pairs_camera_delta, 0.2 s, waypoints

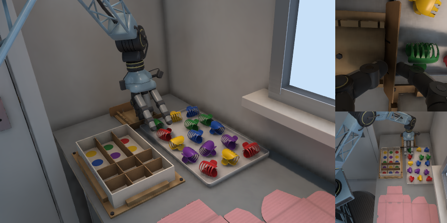R -84 21 1046, 12 92 37, 52 26 -81, 10, tips 0 -17 176, 30 124 157, 0 16 178, -30 125 157. Base. Camera 527, -8 -89 -46

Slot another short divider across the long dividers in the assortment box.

position x=-3 y=-2 z=+4 grip=+1 thumb thumb_x=+0 thumb_y=+0 thumb_z=+1 index index_x=+0 index_y=+0 index_z=+0 middle middle_x=+0 middle_y=+0 middle_z=+0 ring ring_x=+0 ring_y=+0 ring_z=+0 | base forward=+0 left=+0 turn_left=+0.0
